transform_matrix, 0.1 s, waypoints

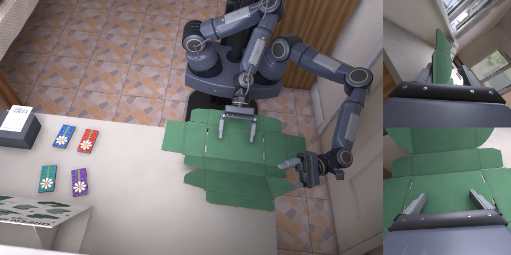R 486 14 778, 82 0 -57, 0 -100 0, 110. L 692 158 887, 47 -88 5, -63 -29 72, 70. Base. Camera 1166 -135 1790, -57 -2 -82, -12 99 5
right matrix: 0.568 0.000 0.823 0.486 0.000 -1.000 0.000 0.014 0.823 -0.001 -0.568 0.778; gripper: 0.110
left matrix: 0.621 -0.627 0.470 0.692 0.370 -0.295 -0.881 0.158 0.691 0.721 0.048 0.887; gripper: 0.070
base: 0.000 0.000 0.000

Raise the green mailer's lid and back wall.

right matrix: 0.592 0.005 0.806 0.486 0.001 -1.000 0.006 0.014 0.806 -0.003 -0.592 0.770
left matrix: 0.400 -0.889 0.224 0.617 0.174 -0.167 -0.971 0.160 0.900 0.427 0.088 0.920
